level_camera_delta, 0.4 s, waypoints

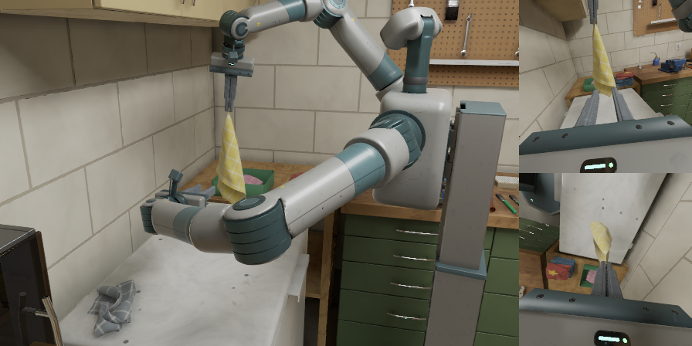R -96 216 1374, -10 95 29, -99 -12 7, 2. L -153 418 1149, 30 10 95, 95 0 -30, 31. Base. Camera 665, 0 30 95, 100 -1 0

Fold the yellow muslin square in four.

R500499500502499499498 L501502500501500499500 B500500500
